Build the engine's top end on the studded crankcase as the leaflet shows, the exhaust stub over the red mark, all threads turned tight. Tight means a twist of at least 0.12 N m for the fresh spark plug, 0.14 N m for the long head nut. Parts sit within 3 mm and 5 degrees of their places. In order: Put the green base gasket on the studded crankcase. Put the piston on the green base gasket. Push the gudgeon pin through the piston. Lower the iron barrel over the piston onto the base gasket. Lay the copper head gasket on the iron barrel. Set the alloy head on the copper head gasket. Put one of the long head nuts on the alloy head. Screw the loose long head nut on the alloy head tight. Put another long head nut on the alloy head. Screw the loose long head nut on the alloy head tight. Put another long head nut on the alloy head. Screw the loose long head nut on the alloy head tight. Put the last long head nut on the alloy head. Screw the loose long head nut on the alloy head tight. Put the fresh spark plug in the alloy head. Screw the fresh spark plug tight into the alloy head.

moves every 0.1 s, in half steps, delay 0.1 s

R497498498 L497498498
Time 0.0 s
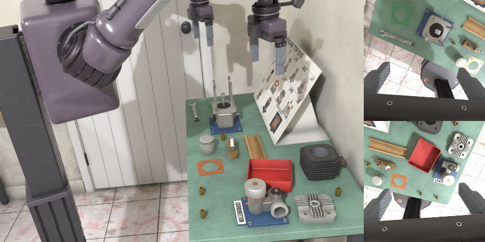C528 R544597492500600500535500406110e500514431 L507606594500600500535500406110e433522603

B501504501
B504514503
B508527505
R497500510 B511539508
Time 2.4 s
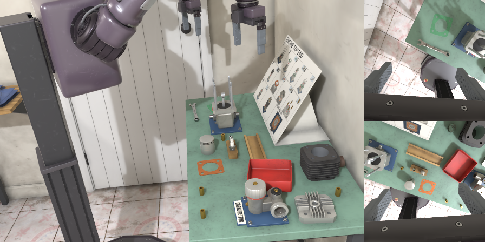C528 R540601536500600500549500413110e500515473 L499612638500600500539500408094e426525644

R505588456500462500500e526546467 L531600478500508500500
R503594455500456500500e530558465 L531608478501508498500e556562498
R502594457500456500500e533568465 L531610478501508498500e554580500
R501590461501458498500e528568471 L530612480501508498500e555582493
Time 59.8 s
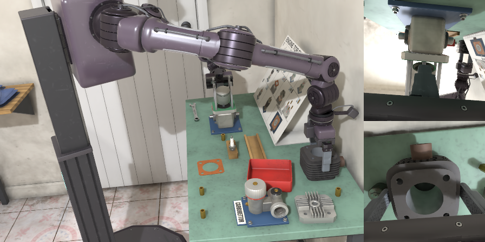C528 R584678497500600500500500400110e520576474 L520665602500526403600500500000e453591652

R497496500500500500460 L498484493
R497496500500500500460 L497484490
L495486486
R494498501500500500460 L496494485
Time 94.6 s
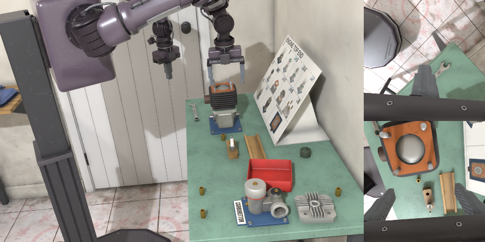C528 R526639565500600500599500483110e508543495 L469655639500600500578500562000e411551668

R540520383500540500500e497510416
R541520386500542500500e493516418
R539522385500542500500e489520423
R539524385500544500500e486520431
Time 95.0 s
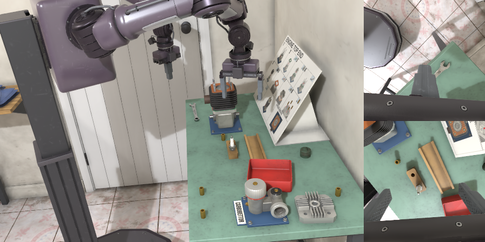C528 R536644540500600500589500454110e506545475 L469655639500600500578500562000e410551668

R538526387500546500500
R541528386498546499500
R541528386498546499500
R538530389500546500500
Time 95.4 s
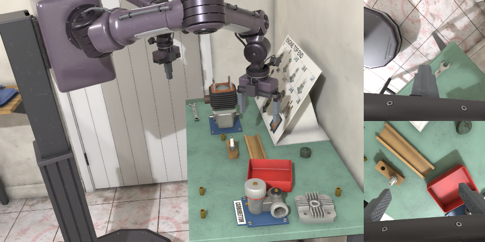C528 R545650515500600500568500426110e502551460 L469655638500600500578500562000e410551668

R538530389500546500500
R538532389500544500500
R538534389498544499500
R537536391498542499500e495534489
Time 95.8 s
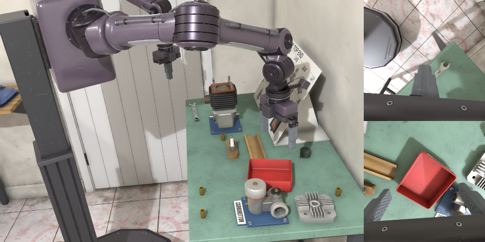C528 R555658490499600501538501408110e498557452 L469655638500600500578500562000e410551668

R538538394500540500500e502538497
R537544395500538500500e508536513
R535546401498536499500e517536525
R527546418498530499500e521540533
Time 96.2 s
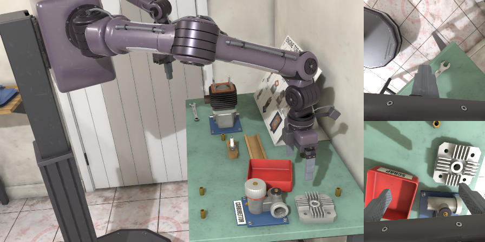C528 R563667466499600500509501400110e499564453 L469655638500600500578500562000e410551668

R521548436500524497500e519542536
R514548461500516497500
R503542482498508499500
R498524496
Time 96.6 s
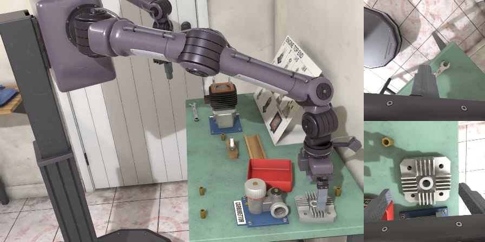C528 R568679454499600500492500400110e501573460 L469655638500600500578500562000e410551668

hold
hold
hold
hold
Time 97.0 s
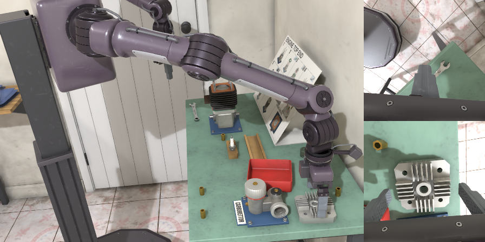C528 R568681454500600500492500400110e502574460 L469655638500600500578500562000e410551668

hold
hold
R496496505
R495496506
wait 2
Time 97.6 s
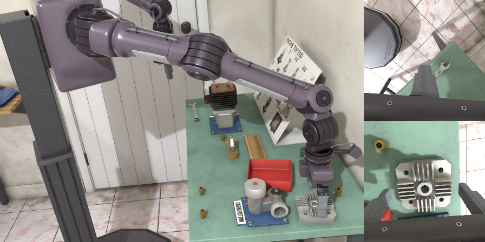C528 R568680454500600500492500400110e502574460 L469655638500600500578500562000e411551668

R494514498
R494532498
R496536499
R497530500
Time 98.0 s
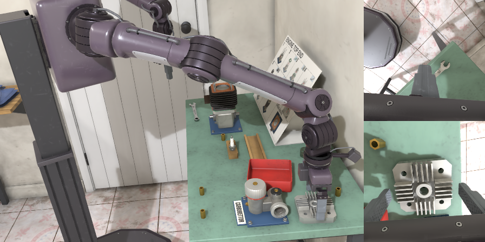C528 R568685454500600500492500400110e502578463 L469655638500600500578500562000e411551668

R496516502
hold
hold
R494496501
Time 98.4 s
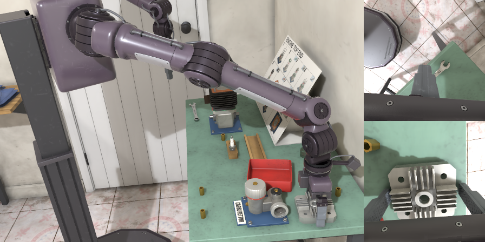C528 R568689454500600500492500400110e502580465 L469655638500600500578500562000e411551668

R494496501500502500460
R496498502500502500460
R497498500500500500460
hold
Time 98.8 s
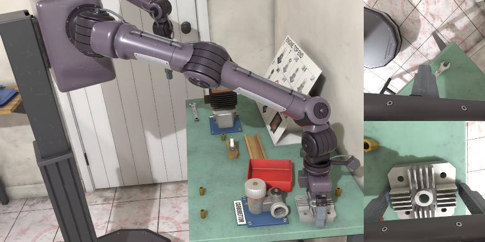C528 R568689454500600500491500400110e502580465 L469655638500600500578500562000e411551668

R494496501
R494496501501500498460
R494496501501500498490
R494496501500500500490
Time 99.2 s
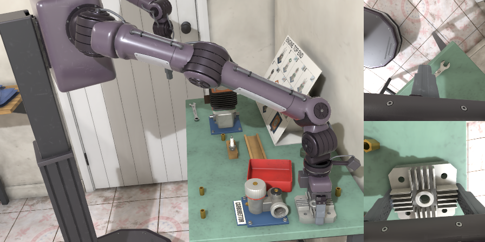C528 R568689454500600500492500400094e502580464 L469655638500600500578500562000e411551668

R497496500500500500490
R497496500
hold
hold
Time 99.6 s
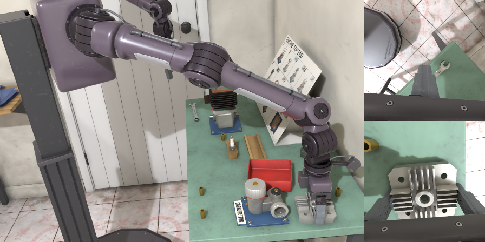C528 R568689454500600500492500400094e502580465 L469655638500600500578500562000e410551668

R496492502
R495470504
R499442509
R502420528
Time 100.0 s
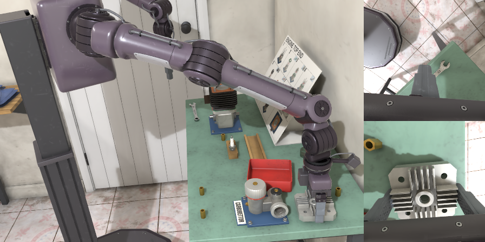C528 R568683454500600500492500400094e502576461 L469655638500600500578500562000e410551668

R501412553500498500500
R503414574500484500500e507450500
R504424587500466500500e511454515
R501432597500448500500e514460525
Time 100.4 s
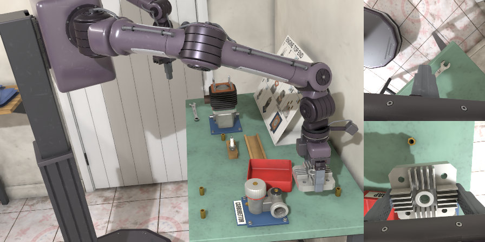C528 R569666469500600500505500400094e502564459 L469655638500600500578500562000e410551668

R498436605500438500500e516464532
R493440609500432500500e517466537
R487442609500428500500e517466542
R483446611500424500500e518466550
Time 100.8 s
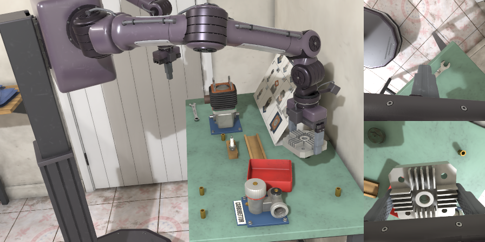C528 R569654493500600500554500416094e504556465 L469655638500600500578500562000e410551668

R479450611500420500500e517468555
R475452613500418500500e514470555
R469456611500416500500e512468558
R466458609500416500500e510468561
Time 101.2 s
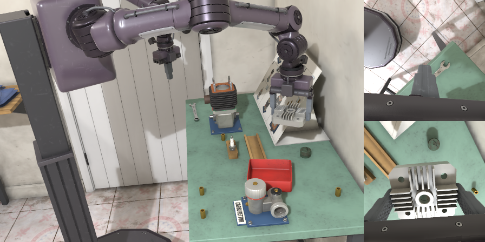C528 R564644517500600500593500464094e507548475 L469655638500600500578500562000e410551668

R461460608500416500500e506466566
R457462607500416500500
R452464606501416498500
R449468604503416500500
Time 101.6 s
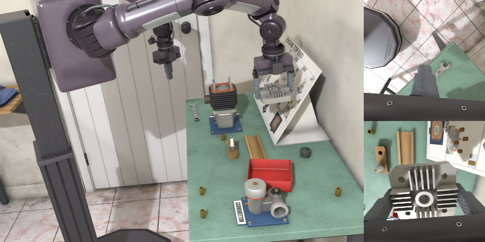C528 R555637541500600500596500528094e507541488 L469655638500600500578500562000e410551668

R445470603502416501500
R440472602500420500500e490472579
R434476601500422500500e485474578
R429480597500424500500e482480576
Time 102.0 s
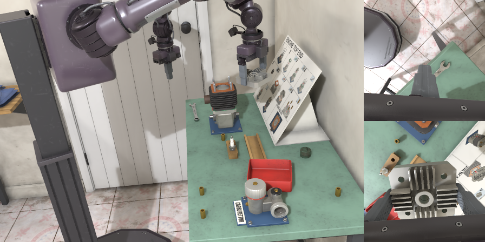C528 R542631564500600500561500579094e505535503 L469655639500600500578500562000e410551668

R427484590500428500500e479484574
R428490581501438498500e479488566
R432500569501448498500e481496560
R442514552502458501500e485506551
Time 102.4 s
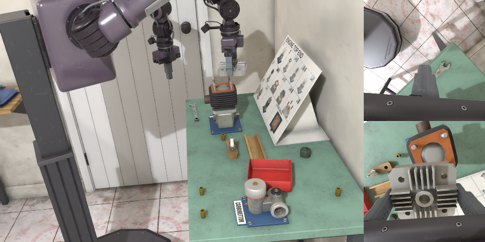C528 R526630583501600500517500599094e500532517 L469655639500600500578500562000e410551668

R457522535502468501500
R477524515500482500500
R492522501
R500514497
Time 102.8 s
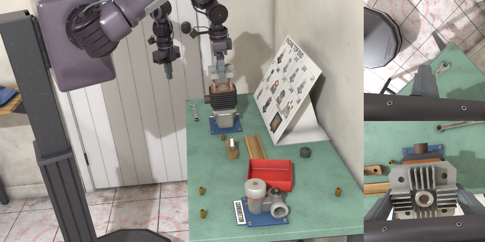C528 R520636588500600500501500600094e499534522 L469655639500600500578500562000e410551668

R500504497503500500500
hold
R498496496500498500500
R497496498
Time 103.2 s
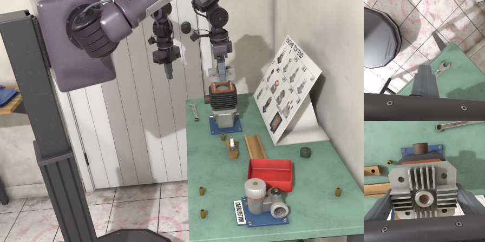C528 R521637588500600500500500600094e500535522 L469655639500600500578500562000e410551668

hold
R498496496
hold
R499496494
R500496493
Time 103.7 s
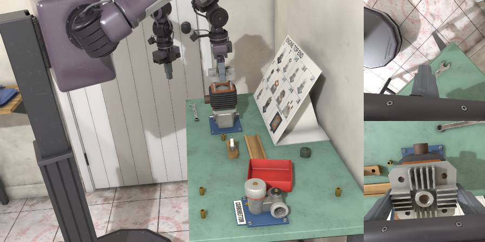C528 R520638588500600500500500600094e500535522 L469655639500600500578500562000e410551668

R500496493
R499496494
hold
hold
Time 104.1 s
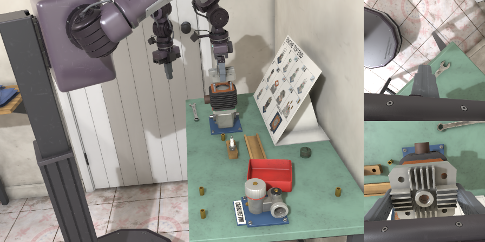C528 R521638588500600500500500600094e500535521 L469655639500600500578500562000e410551668

R497498498
R495502496500502500500
R495506496
R497508498
R500508497
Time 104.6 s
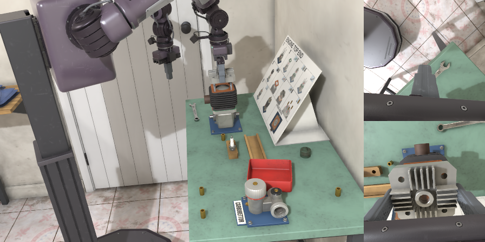C528 R520640588500600500501500600094e500536522 L469655639500600500578500562000e410551668

R498506496
R498506496
R498508496
R498508496
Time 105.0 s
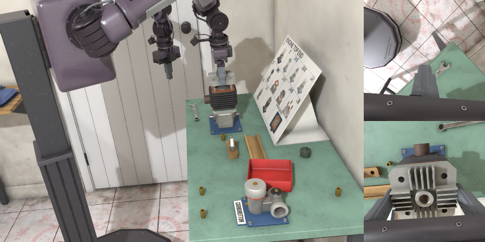C528 R520643588500600500501500600094e501538522 L469655639500600500578500562000e410551668

R497506498
R500506497
R500506497
R498508496
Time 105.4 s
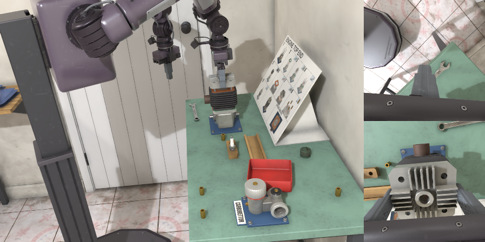C528 R520644588500600500501500600094e501539523 L469655639500600500578500562000e410551668

R498508496
R498508496
R498506496
R498504496
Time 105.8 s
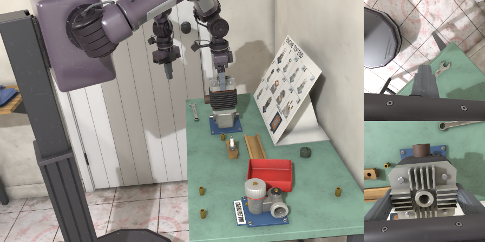C528 R520647588500600500501500600094e501541523 L469655639500600500578500562000e410551668

R498502499
R498502499
hold
R498498496
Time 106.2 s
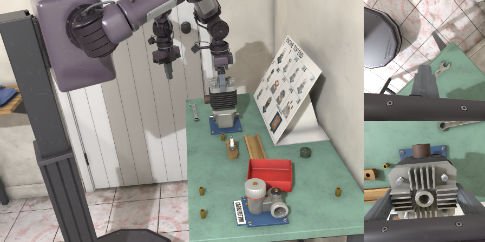C528 R520648588500600500501500600094e501541523 L469655639500600500578500562000e410551668

hold
hold
R498500496500500500516
hold
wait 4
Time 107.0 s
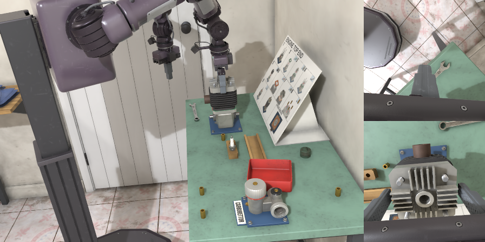C528 R520648588500600500501500600110e501542523 L469655639500600500578500562000e410551668

hold
hold
R500488497
R500466497
R496442492500504500500
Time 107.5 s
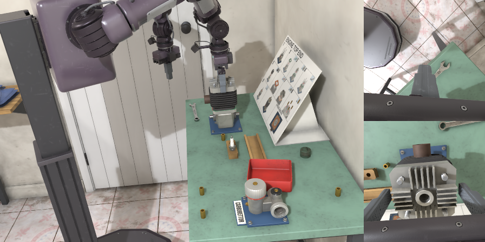C528 R520645588500600500501500600110e501540523 L469655639500600500578500562000e410551668

R494424478500514500500e494456474
R493430472500518500500e495458469
R495462479500512500500
hold
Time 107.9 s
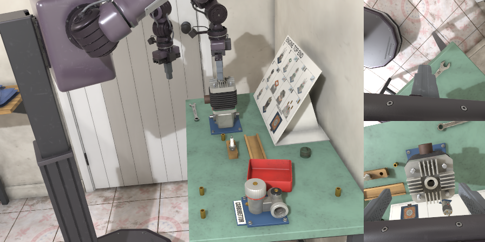C528 R519632584500600500511500599110e500532516 L468655638500600500578500562000e411551668

R498500499
hold
hold
hold
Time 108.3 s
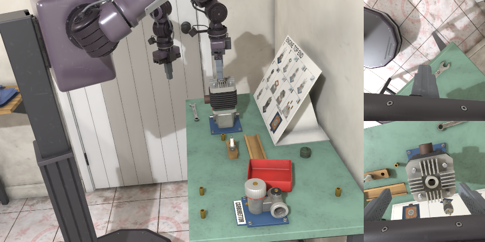C528 R519633584500600500511500599110e500532517 L469655639500600500578500562000e411551668

hold
L500498497
R498498499
hold
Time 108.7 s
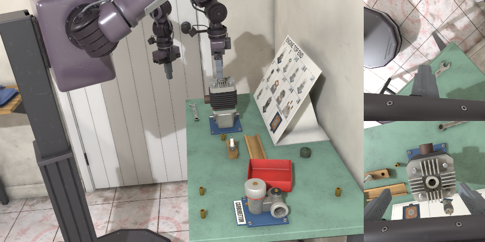C528 R519632584500600500511500599110e500532517 L469655639500600500578500562000e411551668

hold
R488490449500518500460
R479484400500538500460
R476490381501546498460
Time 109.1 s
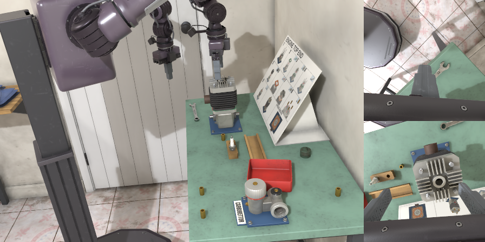C528 R517631574500600500525500597110e502530506 L469655639500600500578500562000e411551668

R473506381500548500500e509502395
R472518386499552502500e503510401
R474524390499554502460e497520402
R476528391500554500460e491526400
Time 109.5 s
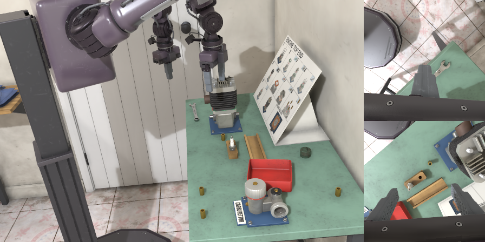C528 R512634549500600500560500580072e503532482 L469655638500600500578500562000e411551668

R474530390500556500461e485530402
R473534391499558502500e480542399
R473536391499558502500e471558397
R476538391500556500500
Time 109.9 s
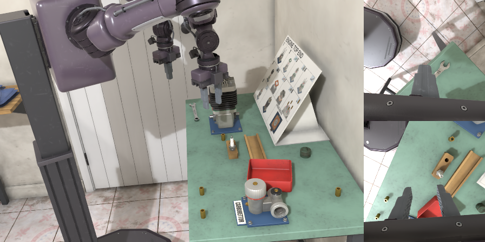C528 R506642525500600500588500547033e498542458 L469655638500600500578500562000e411551668

R476540394500556500500e444564397
R475542395500558500500e431570405
R475542395500558500500e414572410
R475544395499556502500e401566418
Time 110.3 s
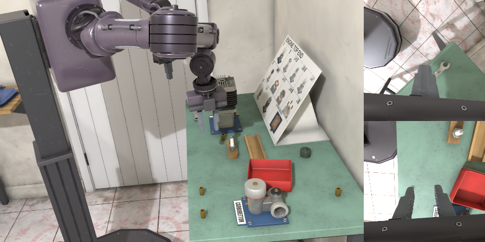C528 R502651502500600501600500505033e481557435 L469655638500600500578500562000e411551668

R475546395499554502500e395554433
R474548397498552499500e394532448 Le504498498
R475548398498550499500e403514464
R475550395497548500500e410502471
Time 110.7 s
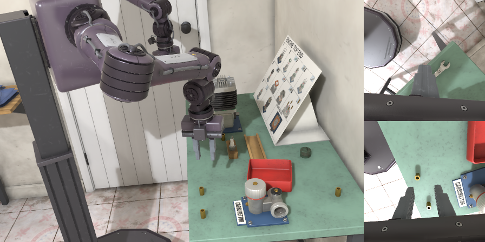C528 R496662479500600500594501465033e458566422 L469655638500600500578500562000e411551668

R478548405498544499500e421502482
R482546420500536500500
R484544437500528500500
R488542459500518500500
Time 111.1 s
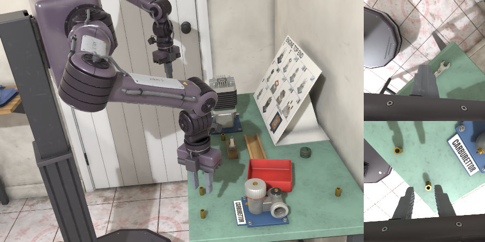C528 R493672461499600500580501440033e444566419 L469655638500600500578500562000e411551668

R494536478498510499500e514490501
R496520492e520488503
hold
R499498502501500498500
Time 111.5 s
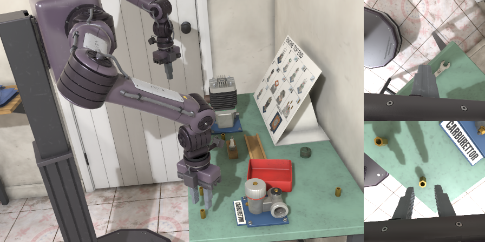C528 R492678457500600499577500437033e446564420 L469655638500600500578500562000e411551668

hold
R497498500
hold
hold
R498498503
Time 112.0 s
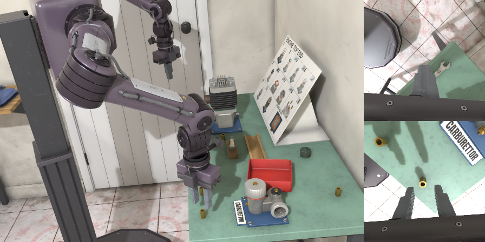C528 R492678457500600500577500437033e445564419 L469655638500600500578500562000e411551668

R498498506
hold
R499500502
hold
